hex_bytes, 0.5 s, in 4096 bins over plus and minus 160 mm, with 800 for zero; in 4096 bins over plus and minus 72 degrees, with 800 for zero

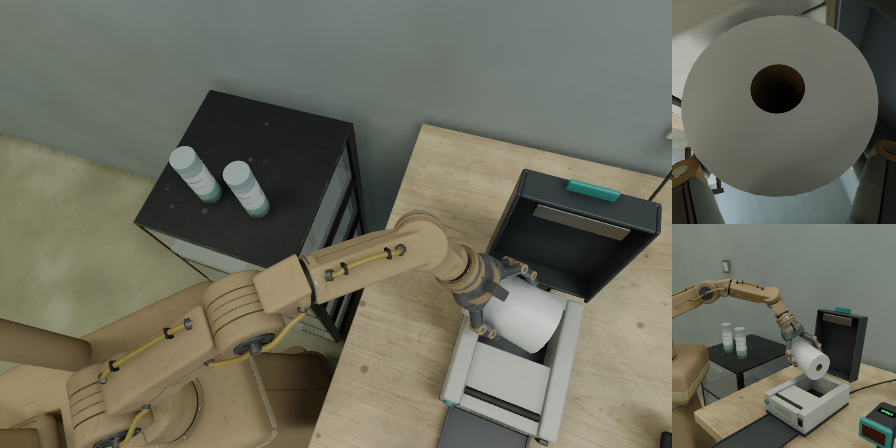R 175 666 155, 60 79 -16, 55 -25 80, 80, tips 0 -48 123, 10 47 124, -10 45 124. Camera 1733, -11 91 40, 99 12 0

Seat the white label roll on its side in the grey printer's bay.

78281F9B57BD7856B2626800800800800800800800800800
